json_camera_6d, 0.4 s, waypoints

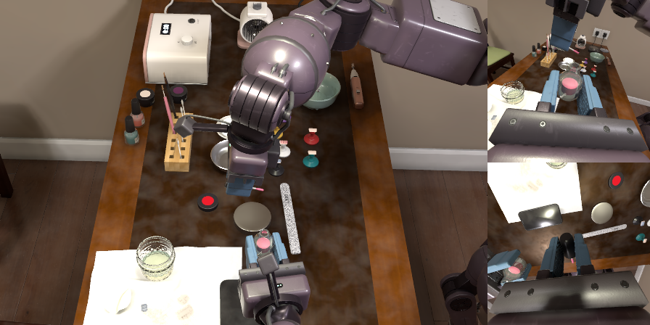R -8 31 1064, -17 66 73, 0 -75 67, 20. L 30 130 1011, -18 -73 66, 98 -10 15, 30. Camera 1047, 2 -68 -73
{"right": {"position": [-0.008, 0.031, 1.064], "rotation": [-0.986, -0.108, -0.127, -0.004, -0.745, 0.667], "gripper": 0.020}, "left": {"position": [0.030, 0.130, 1.011], "rotation": [0.037, -0.678, -0.734, 0.984, -0.104, 0.146], "gripper": 0.030}}

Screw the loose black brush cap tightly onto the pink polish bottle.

{"right": {"position": [0.009, 0.039, 1.015], "rotation": [-0.730, -0.232, -0.643, -0.332, -0.703, 0.630], "gripper": 0.000}, "left": {"position": [0.030, 0.129, 1.011], "rotation": [0.038, -0.678, -0.734, 0.984, -0.104, 0.147], "gripper": 0.000}}
